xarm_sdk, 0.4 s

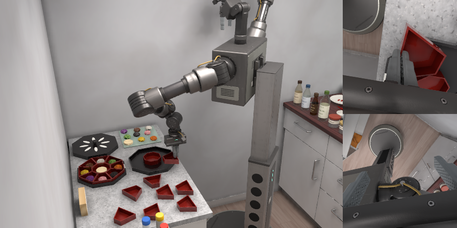R 231 -275 1537, 0 0 -100, 0 -100 0, 110. L 288 289 942, -1 0 -100, 70 72 0, 2. Base. Camera -502 1705 1936, 45 -79 -42, -88 -48 -3
right.set_servo_cartesian([231.1, -274.8, 1537.3, 179.8, -0.2, 0.1])
right.set_gripper_position(850)
left.set_servo_cartesian([288.0, 288.6, 942.4, -179.7, -0.2, 135.6])
left.set_gripper_position(14)
base.move(0.0, 0.0, 0.0)

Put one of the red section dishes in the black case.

right.set_servo_cartesian([230.0, -274.3, 1537.6, 179.9, -0.3, 0.1])
left.set_servo_cartesian([345.8, 213.7, 937.8, -179.8, -0.1, 135.8])
left.set_gripper_position(0)
